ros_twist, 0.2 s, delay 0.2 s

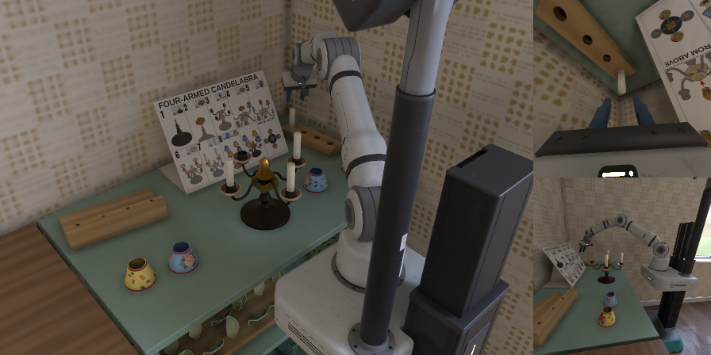R 755 -414 174, 42 -23 -88, 47 88 -1, 41. Base. Camera -419 694 928, 64 -53 -56, -64 -77 -1

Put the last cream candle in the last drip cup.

twist: {linear: {x: 0.008, y: -0.005, z: -0.029}, angular: {x: 0.00, y: 0.00, z: 0.00}}
gripper: {position: 0.041}
cmd_vel: {linear: {x: 0.000, y: 0.000}, angular: {z: 0.00}}
